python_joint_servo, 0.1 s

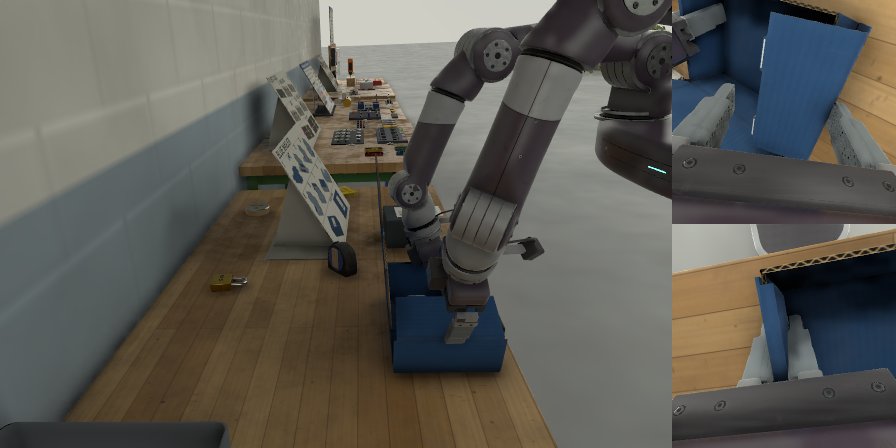R joints -12 75 8 72 7 45 8, 426 -92 20, -36 1 -93, 3 100 0, 13. L joints 12 50 29 79 55 44 -61, 473 148 117, 3 -58 -81, 1 81 -58, 93. Torso joints 814. Base. Camera 628 848 505, 2 -94 -34, -100 0 -4
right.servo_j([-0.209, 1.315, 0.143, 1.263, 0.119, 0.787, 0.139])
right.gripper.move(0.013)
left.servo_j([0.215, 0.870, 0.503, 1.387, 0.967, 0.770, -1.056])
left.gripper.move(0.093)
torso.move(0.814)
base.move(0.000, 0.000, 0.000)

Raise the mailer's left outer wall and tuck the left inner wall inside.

right.servo_j([-0.211, 1.369, 0.120, 1.205, 0.116, 0.868, 0.122])
right.gripper.move(0.004)
left.servo_j([0.238, 0.902, 0.494, 1.365, 0.907, 0.725, -1.038])
